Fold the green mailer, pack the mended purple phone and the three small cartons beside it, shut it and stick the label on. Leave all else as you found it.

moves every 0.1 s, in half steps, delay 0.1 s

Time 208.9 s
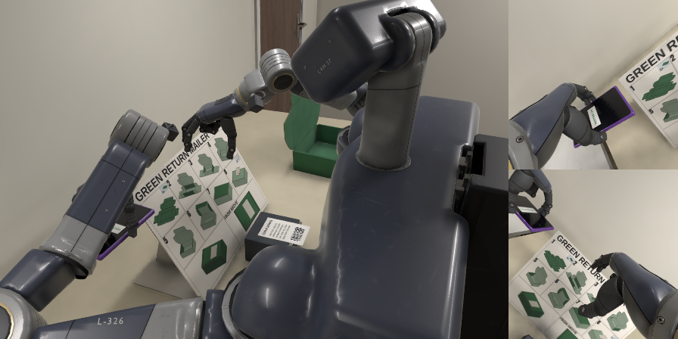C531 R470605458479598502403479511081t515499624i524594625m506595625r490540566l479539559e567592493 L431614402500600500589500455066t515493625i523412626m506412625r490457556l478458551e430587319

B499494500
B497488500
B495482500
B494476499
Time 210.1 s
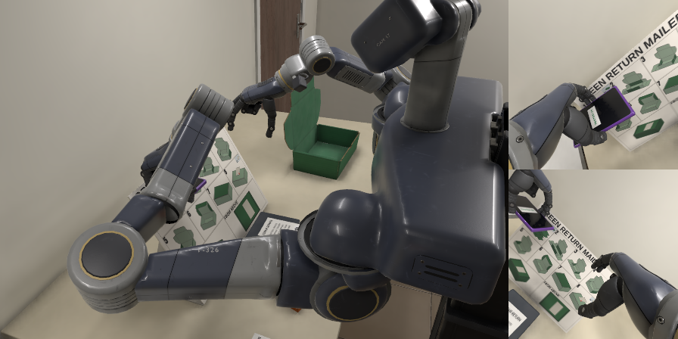C531 R495605487479598502403479511081t515499624i524594625m506595625r490540566l479539559e593592522 L456614431500600500589500454066t515493625i523412626m506412625r490457556l478458551e455587349

B484437499
B484435499
B484434499
B483433499
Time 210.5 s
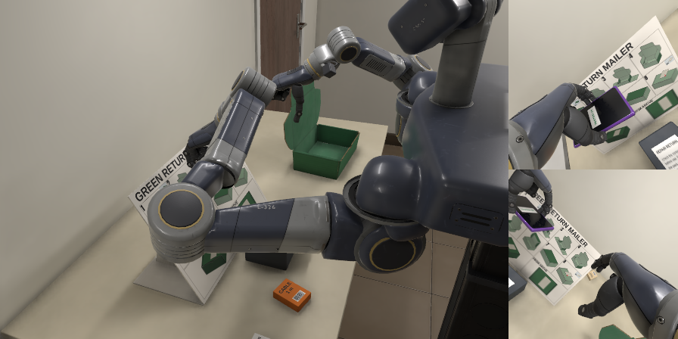C531 R517605512479598502403479512081t515499624i524594625m506595625r490540566l479539559e617592549 L477614456500600500589500454066t515493625i523412626m506412625r490457556l478458551e478587377

B483432499
B483432499
B483433499
B483435499
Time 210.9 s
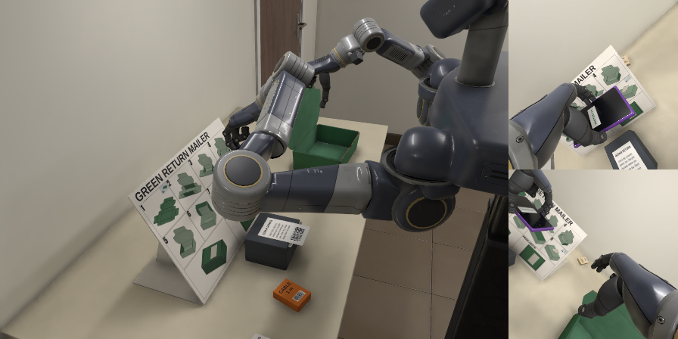C531 R535605533479598502403479512081t515499624i524594625m506595625r490540566l479539559e632592567 L495614477500600500589500454066t515493625i523412626m506412625r490457556l478458551e493587394

B484437499
B485439499
B486442499
B486446499
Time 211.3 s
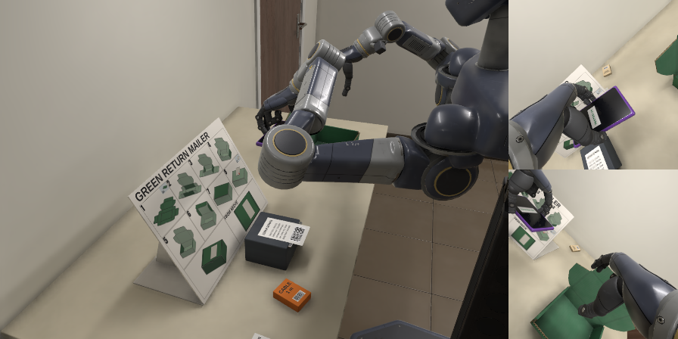C531 R557605557479598502403479512081t515499624i524594625m506595625r490540566l479539559e656592594 L517614502500600500589500454066t515493625i523412626m506412625r490457556l478458551e517587422

B487450499
B488454499
B490459499
L500498496 B491464499
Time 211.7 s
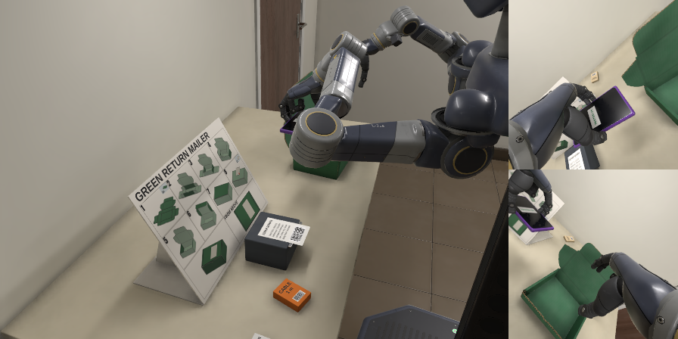C531 R571605573479598502403479513081t515499624i524594625m506595625r490540566l479539559e668592606 L530614517500600500588500453066t515493625i523412626m506412625r490457556l478458551e528587434

B492469500
Lt501470496i500514500 B494475500
B496481500
B497487499
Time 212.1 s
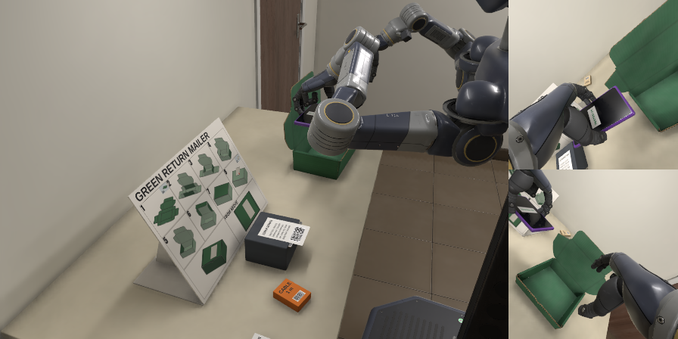C531 R580605584479598502403479513081t515499624i524594625m506595625r490540566l479539559e677592617 L540614528500600500588500453066t515493625i523412626m506412625r490457556l478458551e537587445

B498493500
hold
hold
hold
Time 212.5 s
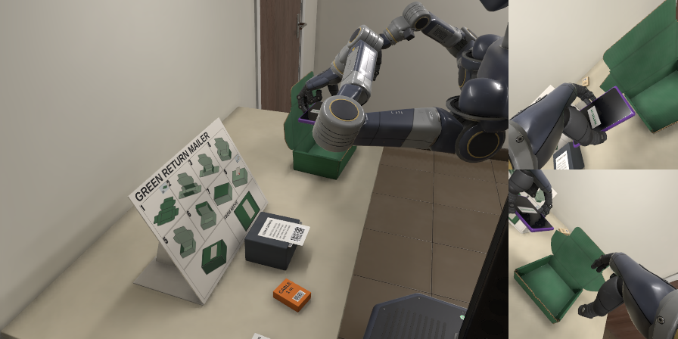C531 R583605586479598502403479513081t515499624i524594625m506595625r490540566l479539559e680591620 L542614531500600500588500453066t515493625i524412626m506412625r490457556l478458551e540587448

hold
hold
hold
hold
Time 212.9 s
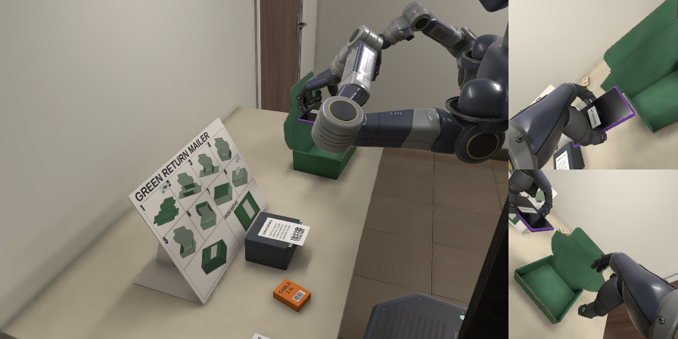C531 R582605586479598503403479513081t515499624i524594625m506595625r490540566l479539559e680592620 L542614531500600500588500453066t515493625i524412626m506412625r490457556l478458551e540587448

hold
R531488530 L518524529
R561476566 L536550561
R575474582e573540476 L547560577
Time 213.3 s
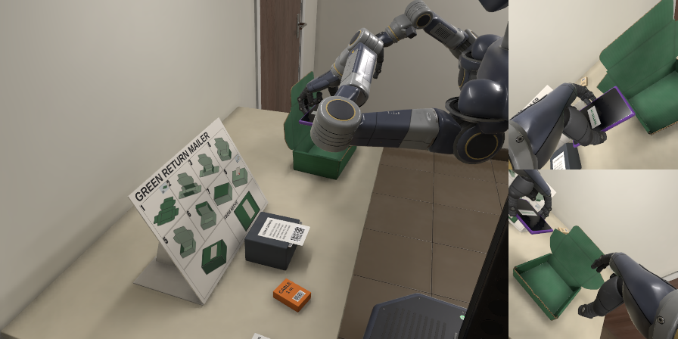C531 R589603593479598503403479513081t515499624i524594625m506595625r490540566l479539559e687596618 L546620537500600500588500453066t514493625i524412626m506412625r490457556l478458551e539589456

R570476574e558532476 L545560578e506516583
R542484543e533516484 L542560574e509518575
Re507502497 L540560570t503470496e513522575
L539560567e519524577
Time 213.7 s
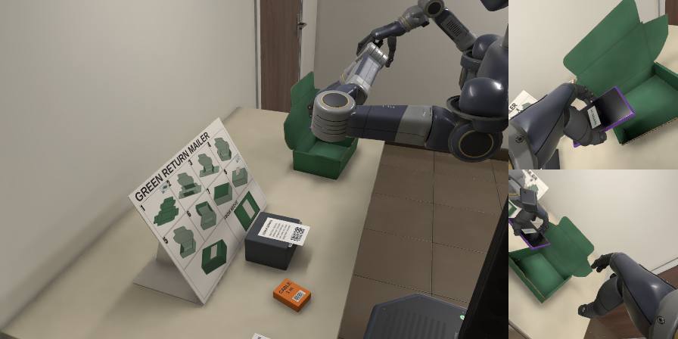C531 R598600604479598502403479513081t515499624i524594625m506595625r490540566l479539559e696600614 L555633555500600500588500453066t514493625i524412626m506412625r490457556l478458551e542593473

L540560570e524528577
L541558571e531528577
L543558572e537528575
L541558571e540526570
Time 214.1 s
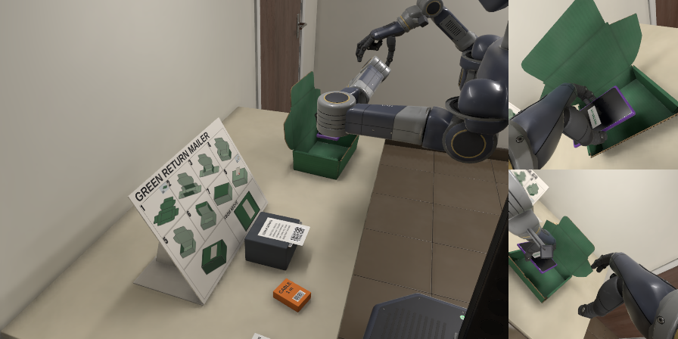C531 R598600604479598503403479513081t515499624i524594625m506595625r490540566l479539559e695600614 L564647571500600499588500453066t515493625i524412626m506412625r490457556l478458551e548599490

L538554565
L524532538
L507508511
hold
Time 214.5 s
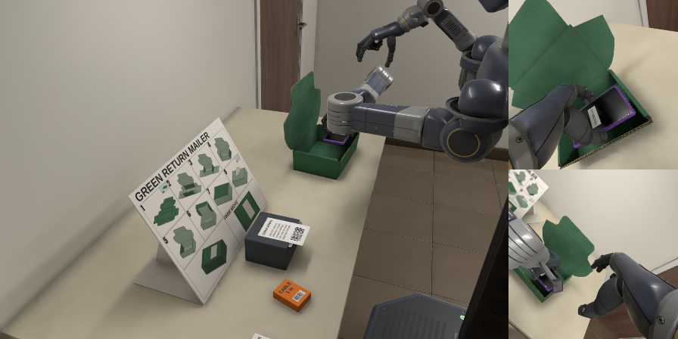C531 R598600604479598502403479513081t515499624i524594625m506595625r490540566l479539559e695600614 L570655581500600499588500453066t516493625i524412626m506412625r490457556l478458551e554603499

hold
hold
hold
L485532498500498500500
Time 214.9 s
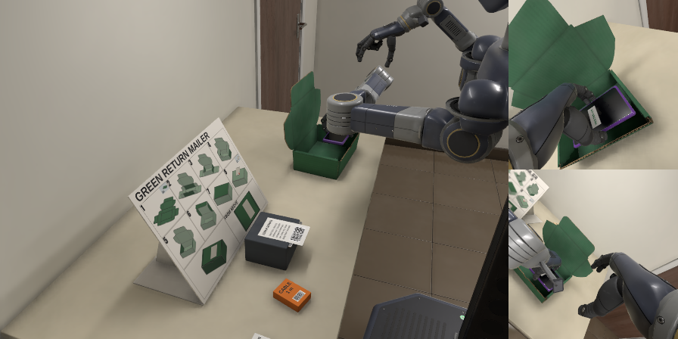C531 R598600603479598503403479513081t515499624i524594625m506595625r490540566l479539559e695600614 L569655581500600500588500453066t516493625i524412626m506412625r490457556l478458551e554603499

L472566500
L478572498e501534494
L493560496e504524498
L506546494e506522501
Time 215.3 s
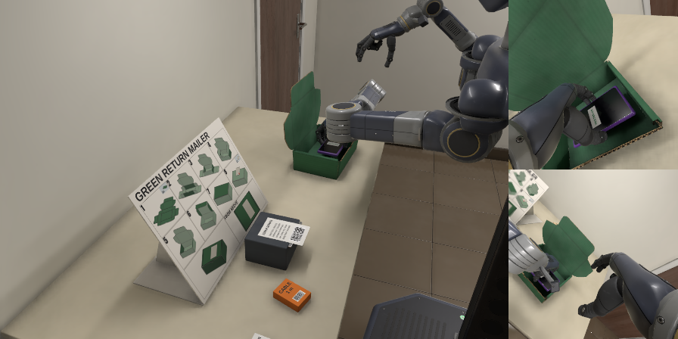C531 R598600603479598503403479513081t515499624i524594625m506595625r490540566l479539559e695600614 L565668581500600499589500454066t516493625i524412626m506412625r490457556l478458551e554608498

L510534494e506520501
L510526494e504514500
L509520493t501477498i499511500m499512498e503510502
L506512494t500492500i500504500m500504500
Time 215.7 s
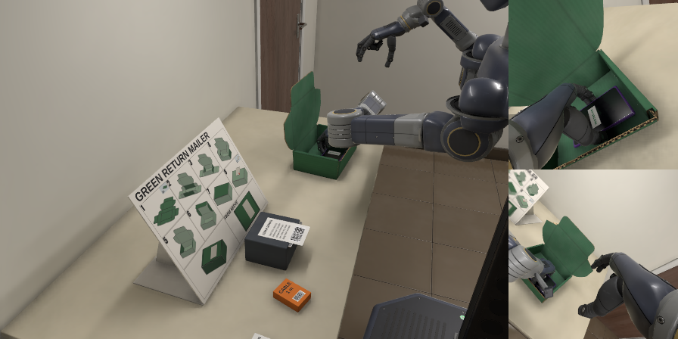C531 R598600603479598503403479513081t515499624i524594625m506595625r490540566l479539559e696600614 L567676580500600500589500454066t515493625i524412626m506412625r490457556l478458551e555613498

L502502497t500501500i500499500m500499500
Lt500502500i500498500m500498500
Lt500503500i500497500m500497500
Lt500504500i500496500m500496500
Lt500507500i500495500m500494500r500502504l500501504
Lt500507500i500498500r500501504l500501503
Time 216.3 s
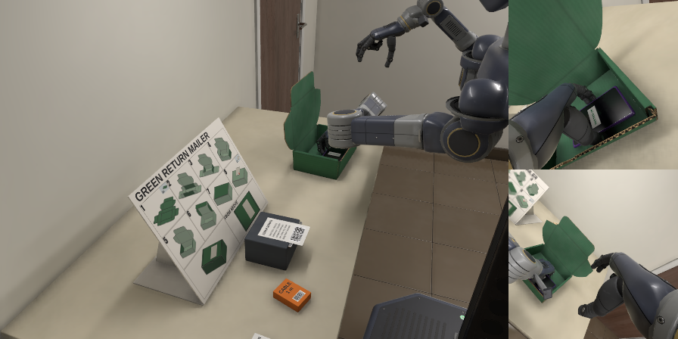C531 R598600603479598503403479513081t515499624i524594625m506595625r490540566l479539559e695600614 L567676580500600500589500454072t515496625i524408626m506409625r490457556l478458551e555613498

Lt500507499m500495500r500502507l501502505
Lt500506499m500497501r500501504l500500503
Lt500501500m500501501r500501506l501501505
Lt500492500i499503500m500506500r500500502l501501502
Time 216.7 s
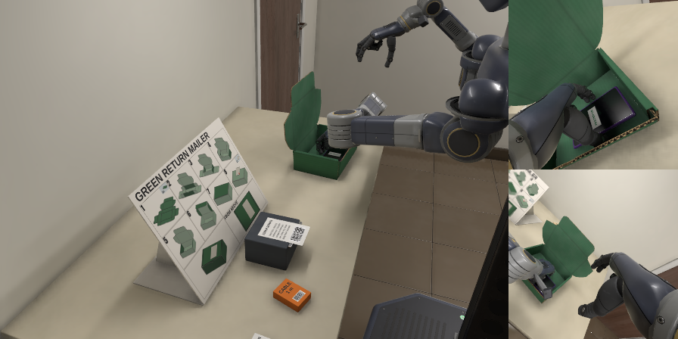C531 R598600603479598503403479513081t515499624i524594625m506595625r490540566l479539559e695600614 L567676580500600500589500454080t515500625i524406626m506405625r490459563l478460556e555613498

Lt500485501i499507501m500509500r500499498l501500499
L502496497t501481500i499509500m500511499r500500497
L499458497t501487500i500505500m500505500r500500497l501500498
L499414495500498500500t500496500i500502500r500500497l500500498
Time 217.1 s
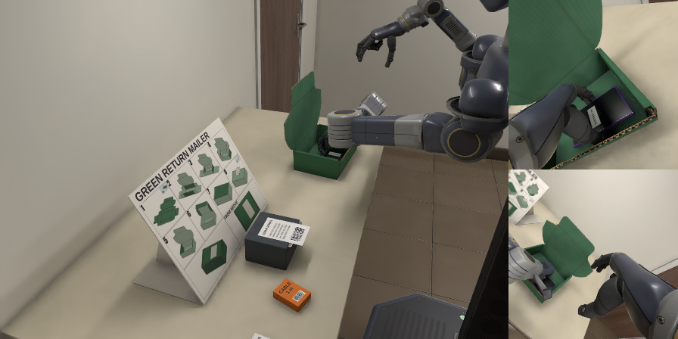C531 R598600603479598503403479513081t515499624i524594625m506595625r490540566l479539559e695600614 L567675580500600499589500454068t515493625i523410626m506410625r490459562l479460556e555612498

L495396481t499506499i500498499m500499500l500500498e483448490
L491404464497500501500i500498500l500499499e479450481
L481430438495500501500r500500501l500500501e471462462
L474462415493500503500t500503500i500497500m500496500r500500503l500501503e462476438
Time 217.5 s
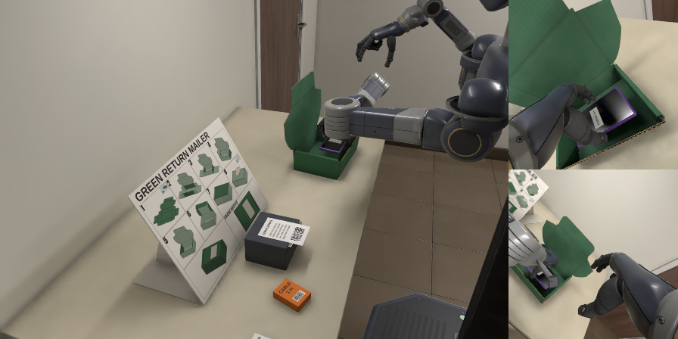C531 R598600603479598503403479513081t515499624i524594625m506595625r490540566l479539559e695600614 L565655575499600499589500455074t515498625i523408626m506410625r490459560l479460554e550602492

L468484404492500505500l500501502e463486429
L508506521501500498500l500500502e511502521
Lr500500502l500500502e527508553
hold
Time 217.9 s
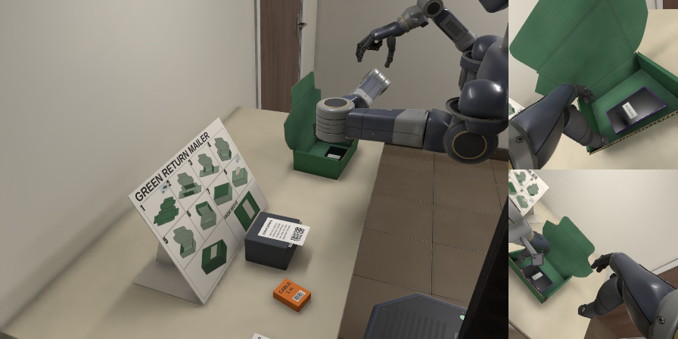C531 R597599603479598503403479513081t515499624i524594625m506595625r490540566l479539559e695600614 L564653569499600498589500454079t515500625i523406625m506406625r490459563l479461557e549601491

Lr500500502l500500502
Lr500500502
L495498485
L488496462499500502500
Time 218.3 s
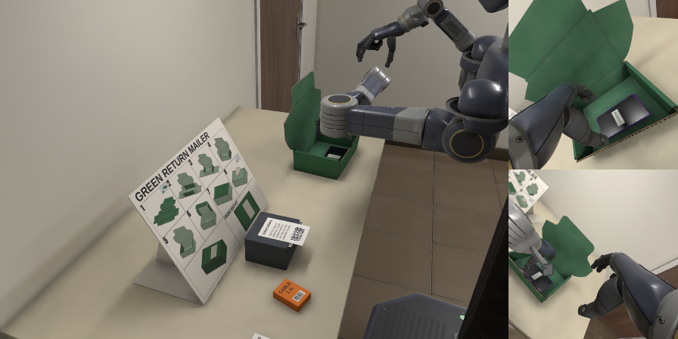C531 R598600604479598502403479513081t515499624i524594625m506595625r490540566l479539559e695600614 L564653570499600497589500455079t515500625i523406625m506406625r490459565l478461559e549601491

L482494440495500504500
L479492429493500503500
L476494423493500503500e476492439
L471496413492498502500e476488430
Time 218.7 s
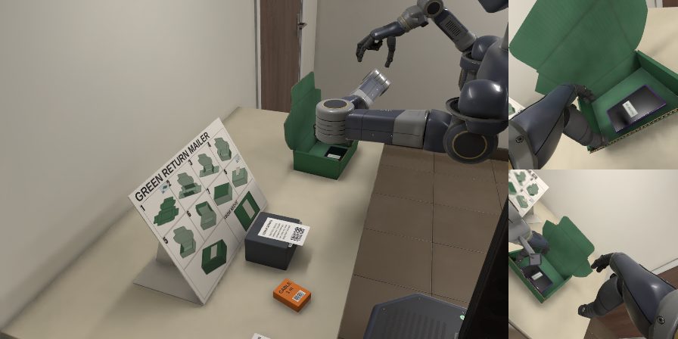C531 R598600604479598503403479513081t515499624i524594625m506595625r490540566l479539559e695600614 L560652559497600495589500455079t515500625i523406625m506406625r490459566l478461559e545601482

L468498404491498504500e479494422
L469500400491500504500e482496413
L469502400491500504500e487492408
L469500400491500504500e493490405
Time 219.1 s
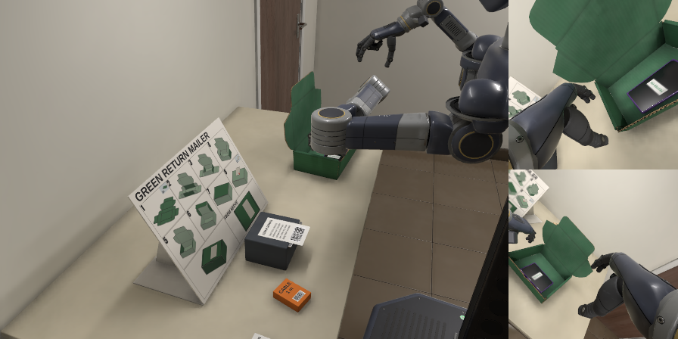C531 R598599603479598502403479513081t515499624i524594625m506595625r490540566l479539559e696600614 L552652536494599488589500455079t515500625i523406625m506406625r490459566l478461559e539599459

L469500400491500504500e500486402
L467500399491498504500e508486400
L469500400491498504500e515490397
L468500402491500504500e525488399
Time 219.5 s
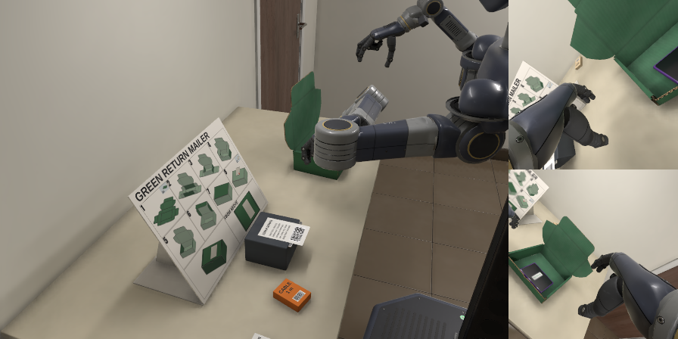C531 R598600603479598502403479513081t515499624i524594625m506595625r490540566l479539559e696600614 L544652514491598482590500456079t515500625i523406625m506406625r490459566l478461559e541596437

L468500402491500504500e535482395
L469500400491498504500e545484394
L469500400491498504500e554486397
L468500402493500503500e567484403
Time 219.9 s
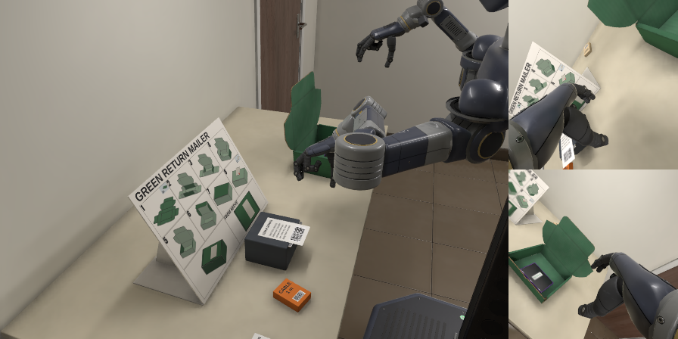C531 R598600603479598503403479513081t515499624i524594625m506595625r490540566l479539559e695600614 L537652492488596475590500456079t515500625i523406625m506406625r490459566l478461559e551593414

L468500402492500505500e574482407
L469500400491500504500e581486415
L468500402491500504500e584484425
L468500402492498505500e587484436
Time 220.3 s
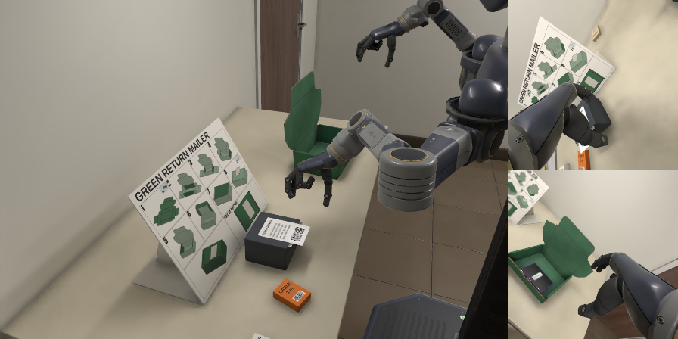C531 R598599603479598503403479513081t515499624i524594625m506595625r490540566l479539559e695600614 L530652473486594470590499456079t515500625i523406625m506406625r490459566l478461559e563590398

L468500402492498505500i500501500m500501500e587484447
L468500402491500504500t500495500i500503500m500503500r500500499e585486455
L469500400491500504500t501500500i500501500m500501500r500501500e578486467
L469500400492498505500t500501500e571486475
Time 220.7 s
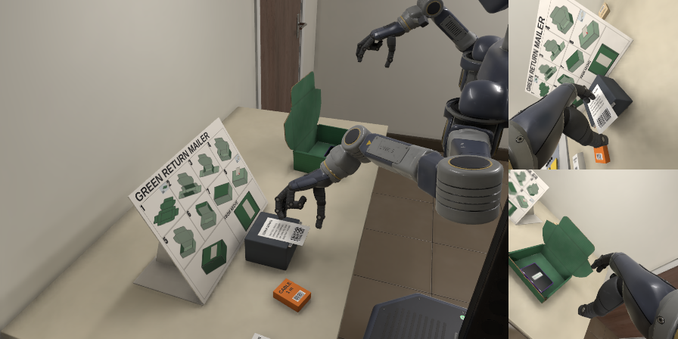C531 R598599603479598503403479513081t515499624i524594625m506595625r490540566l479539559e695600614 L521652449483592463590499456075t515498625i523408625m506408625r490459566l478461559e587586384

L468500402492498505500m500499500e562488481
L468500402492500505500e557488487
L469500403492500505500e546488493
L469500403492500505500
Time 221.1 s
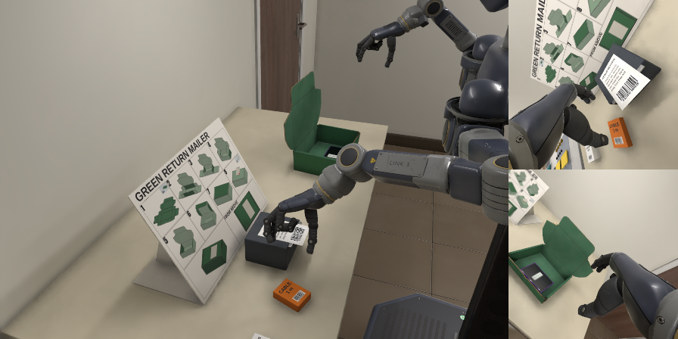C531 R598600603479598503403479513081t515499624i524594625m506595625r490540566l479539559e695600614 L513652427480589458590500457078t515500625i523407625m506407625r490460566l478461559e599583381

R503500499 L468500402491500504500
L469500400491500504500t500499500
L469498403492500505500e513488501
L469500403492498505500e506488501
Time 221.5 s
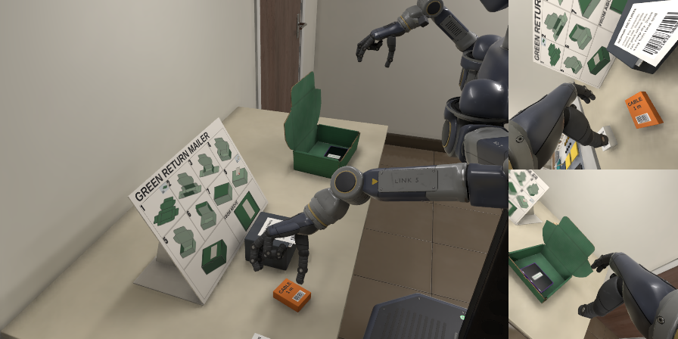C531 R598600603479598503403479513081t515499624i524594625m506595625r490540566l479539559e695600614 L506653405478585453590499457078t515500625i523407625m506407625r490460566l478461559e604581381

L468500402492498505500e499492502
L469500403492500505500e491492504
L474498415492500505500
L486498452
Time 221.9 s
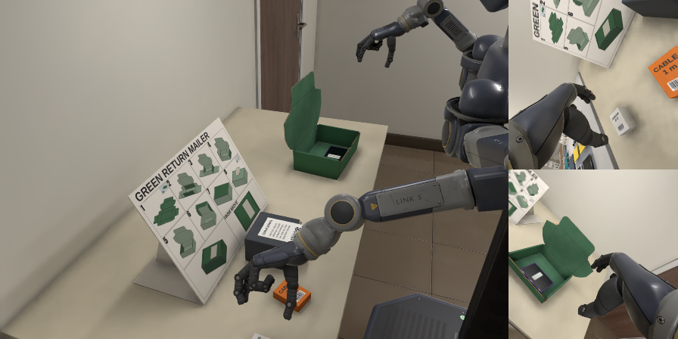C531 R598600603479598503403479513081t515499624i524594625m506595625r490540566l479539559e695600614 L498653383476582448591500458077t515499625i523407625m506407625r490460566l478461559e603579382

L498498487
hold
hold
hold
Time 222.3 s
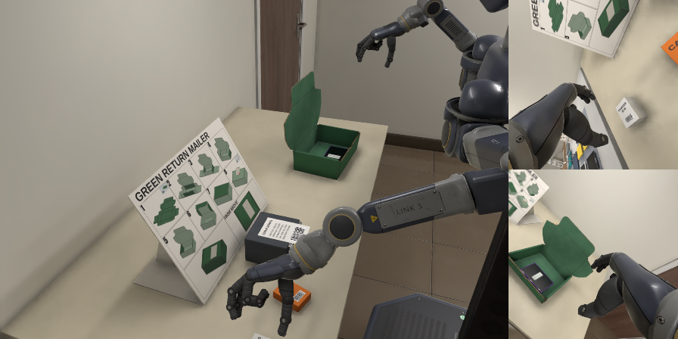C531 R598600603479598503403479513081t515499624i524594625m506595625r490540566l479539559e695600614 L497653380475581447591500458077t515499625i523407625m506407625r490460566l478461559e603579382

hold
L502500501
hold
L502500501
hold
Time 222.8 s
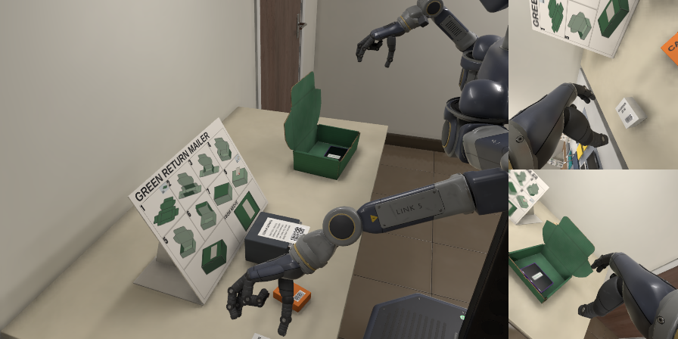C531 R598600603479598503403479513081t515499624i524594625m506595625r490540566l479539559e695600614 L497653380475581447591500458077t515499625i523407625m506407625r490460566l478461559e603579381

hold
L509534501i500501500m500501500
L514570504t500498500i500502500m500502500
L512574503t500491500i500505500m500505500r500499498l501500499
L507560500t500498500i500501500m500502500r500499500l501500500
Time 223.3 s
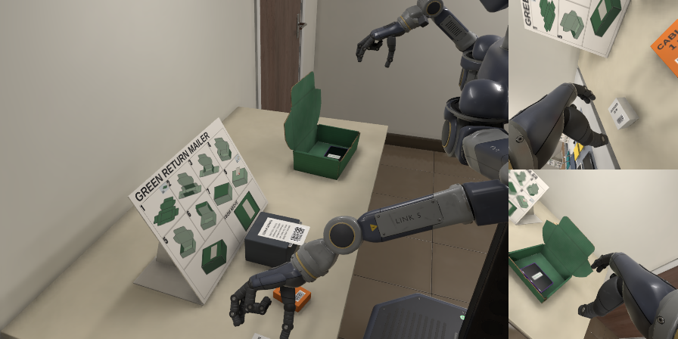C531 R598600603479598503403479513081t515499624i524594625m506595625r490540566l479539559e695600614 L498663380475581447591500458074t515498625i523409625m506408625r490460566l478461559e604590380

L504546500t500502500i500498500m500498500r500500501
L503536502m500497500
L503528499
L503524499e495520501
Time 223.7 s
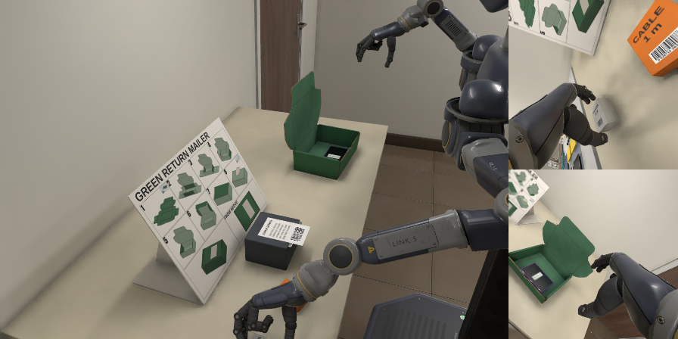C531 R598600603479598503403479513081t515499624i524594625m506595625r490540566l479539559e695600614 L499673380475581447591500458075t515498625i523408625m506408625r491460566l479461559e604599379

L502514501e497508501
hold
hold
Lt500498500i500504500m500504500
